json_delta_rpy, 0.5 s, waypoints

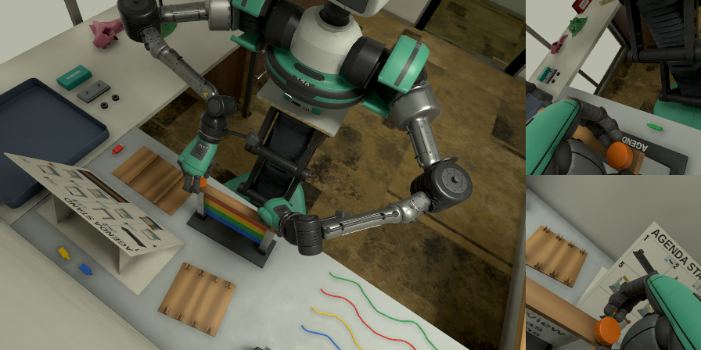R 427 -110 228, 0 -1 -100, 100 -2 0, 35, tips 15 21 125, 24 72 126, 7 72 125, -10 42 58, -22 41 53. L 426 121 227, 0 1 -100, 63 78 1, 33, tips 15 -23 124, 24 -72 125, 6 -71 125, -11 -43 56, -22 -42 51. Base. Camera 786 142 990, -52 -13 -84, -48 87 16

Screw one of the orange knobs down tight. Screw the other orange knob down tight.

{"right": {"position": {"x": -1.2, "y": -0.1, "z": 0.9}, "rotation": {"roll": 0.4, "pitch": 0.0, "yaw": 55.3}, "grip": 0.36, "thumb": {"thumb_x": 0.2, "thumb_y": -0.1, "thumb_z": -1.0}, "index": {"index_x": 0.0, "index_y": -0.4, "index_z": -0.4}, "middle": {"middle_x": 0.0, "middle_y": -0.5, "middle_z": 0.0}, "ring": {"ring_x": 0.0, "ring_y": -1.2, "ring_z": 6.3}, "little": {"little_x": 0.0, "little_y": -0.6, "little_z": 4.8}}, "left": {"position": {"x": -0.5, "y": 1.0, "z": 0.7}, "rotation": {"roll": -0.4, "pitch": 0.1, "yaw": 55.5}, "grip": 0.36, "thumb": {"thumb_x": 0.2, "thumb_y": 0.6, "thumb_z": 0.0}, "index": {"index_x": -1.0, "index_y": 0.0, "index_z": 0.0}, "middle": {"middle_x": 0.0, "middle_y": -0.4, "middle_z": 0.0}, "ring": {"ring_x": 0.1, "ring_y": 2.2, "ring_z": 8.5}, "little": {"little_x": 0.4, "little_y": 2.9, "little_z": 5.7}}, "base": {"forward": -0.1, "left": 0.0, "turn_left": 0.0}}
